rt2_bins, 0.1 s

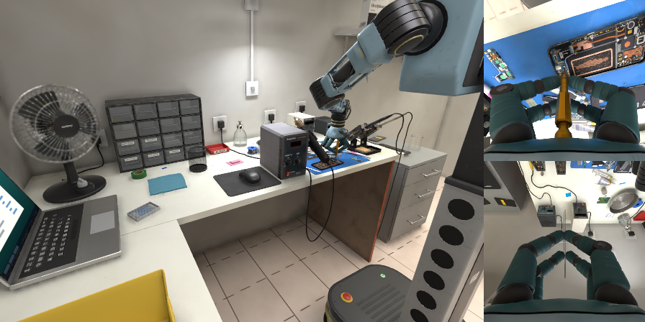R 473 -219 1169, 57 0 -82, 0 100 0, 0, tips 19 -7 130, 19 6 130, -19 9 130, -19 -7 131. L 440 -29 788, 0 0 -100, 27 96 0, 7, tips 19 11 109, 19 -12 109, -19 -7 109, -19 7 109. Base. Camera -331 857 1214, 82 -42 -39, -46 -89 -2

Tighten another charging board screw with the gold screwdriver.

0 128 128 128 128 128 128 255 128 128 128 128 128 128 128 128 128 128 128 128 126 125 128 128 128 86 255 128 127 127 128 129 127 128 129 127 128 127 127 128 128 128
